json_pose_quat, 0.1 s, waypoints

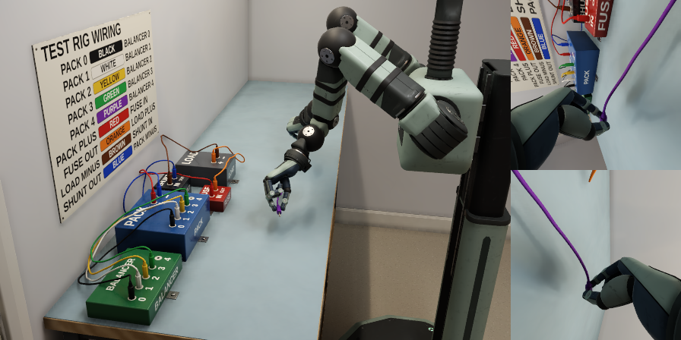R 425 -300 71, -19 -62 -76, 95 -30 0, 1, tips 12 30 104, 14 50 105, 5 37 57, -8 34 52. L 428 215 72, -18 62 -76, -96 -27 0, 2, tips 12 -28 105, 13 -48 106, 6 -37 56, -8 -34 51. Base. Camera 274 1373 678, 17 -90 -40, -98 -18 1
{"right": {"position": [0.425, -0.300, 0.071], "rotation": [0.206, 0.756, 0.555, -0.280], "gripper": 0.001, "thumb": [0.012, 0.030, 0.104], "index": [0.014, 0.050, 0.105], "middle": [0.005, 0.037, 0.057], "ring": [-0.008, 0.034, 0.052]}, "left": {"position": [0.428, 0.215, 0.072], "rotation": [0.209, -0.749, 0.566, 0.275], "gripper": 0.002, "thumb": [0.012, -0.028, 0.105], "index": [0.013, -0.048, 0.106], "middle": [0.006, -0.037, 0.056], "ring": [-0.008, -0.034, 0.051]}, "base": [0.000, 0.000, 0.000]}

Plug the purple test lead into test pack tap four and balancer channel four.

{"right": {"position": [0.428, -0.280, 0.113], "rotation": [0.138, 0.825, 0.493, -0.238], "gripper": 0.000, "thumb": [0.013, 0.037, 0.102], "index": [0.015, 0.044, 0.104], "middle": [0.005, 0.037, 0.056], "ring": [-0.008, 0.034, 0.050]}, "left": {"position": [0.430, 0.201, 0.113], "rotation": [0.140, -0.820, 0.504, 0.231], "gripper": 0.000, "thumb": [0.013, -0.034, 0.103], "index": [0.014, -0.041, 0.104], "middle": [0.006, -0.037, 0.054], "ring": [-0.008, -0.035, 0.049]}}
